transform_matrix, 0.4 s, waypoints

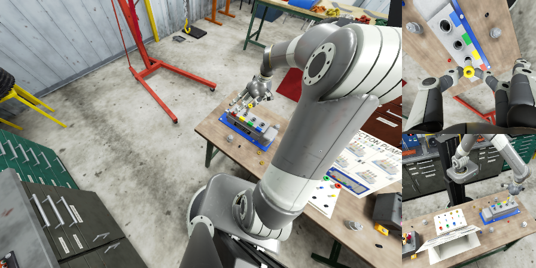R 593 96 228, -2 2 -100, -57 82 3, 20, tips 0 -23 175, 30 106 172, 0 20 177, -30 106 172. Base. Camera 2 180 820, 46 17 -87, 35 -94 0
matrix: -0.821 -0.571 -0.019 0.593 -0.572 0.820 0.019 0.096 0.005 0.026 -1.000 0.228; gripper: 0.020; thumb: 0.000 -0.023 0.175; index: 0.030 0.106 0.172; middle: 0.000 0.020 0.177; ring: -0.030 0.106 0.172
base: 0.000 0.000 0.000

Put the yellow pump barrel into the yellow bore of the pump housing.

matrix: -0.816 -0.578 -0.012 0.595 -0.578 0.816 0.021 0.100 -0.002 0.024 -1.000 0.217; gripper: 0.005; thumb: 0.000 -0.012 0.171; index: 0.030 0.108 0.171; middle: 0.000 0.004 0.171; ring: -0.030 0.108 0.171
